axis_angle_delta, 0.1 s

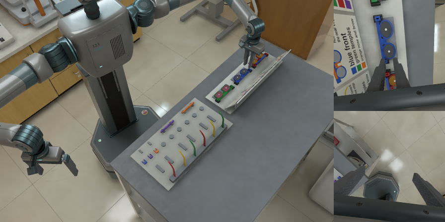R 503 -467 267, 0 0 -100, -64 -77 0, 128. L 442 647 66, 0 1 -100, -98 -17 0, 20. Base. Camera 1180 -359 1316, -50 30 -81, 59 80 -7

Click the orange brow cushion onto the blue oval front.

right position: 0.0 0.0 0.0; rotation: 0.99 -0.17 -0.02 0.1
left position: -0.1 -7.4 0.0; rotation: -0.94 0.34 0.08 0.5
base: 0.0 0.0 0.0
